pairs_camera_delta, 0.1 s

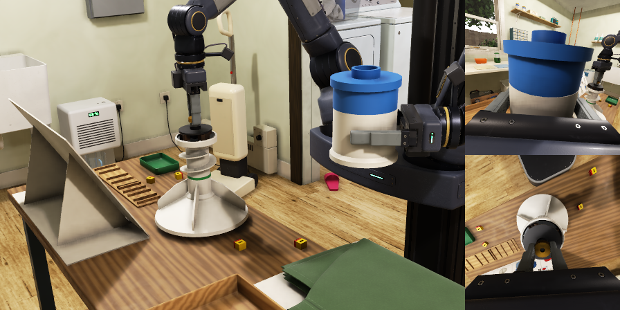R -89 -89 1297, 5 94 34, 26 32 -91, 27. L 201 -45 889, -98 -1 17, 17 -34 93, 98. Base. Camera 1356, -5 -94 -34

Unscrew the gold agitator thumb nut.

R: position x=+0 y=+0 z=+0 rotation rx=+0.0 ry=+0.0 rz=+0.0 grip=+10 | L: position x=+0 y=+0 z=+0 grip=-10 | base forward=+0 left=+0 turn_left=+0.0
